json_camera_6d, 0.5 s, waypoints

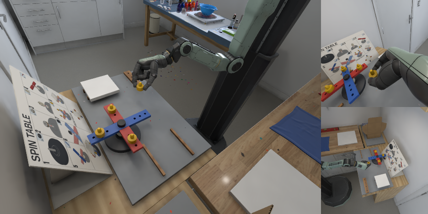R -88 -96 699, -31 94 -11, -94 -29 15, 14, tips 20 32 149, 21 77 150, 8 54 76, -14 51 67. Base. Camera 606, 11 -69 -71
{"arm": {"position": [-0.088, -0.096, 0.699], "rotation": [-0.106, -0.153, -0.983, -0.945, -0.293, 0.148], "gripper": 0.014, "thumb": [0.020, 0.032, 0.149], "index": [0.021, 0.077, 0.150], "middle": [0.008, 0.054, 0.076], "ring": [-0.014, 0.051, 0.067]}, "base": [0.000, 0.000, 0.000]}

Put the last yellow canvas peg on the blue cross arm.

{"arm": {"position": [-0.081, -0.010, 0.642], "rotation": [-0.118, -0.163, -0.980, -0.936, -0.311, 0.164], "gripper": 0.000, "thumb": [0.021, 0.048, 0.145], "index": [0.023, 0.062, 0.146], "middle": [0.008, 0.054, 0.076], "ring": [-0.014, 0.051, 0.067]}, "base": [0.000, 0.000, 0.000]}
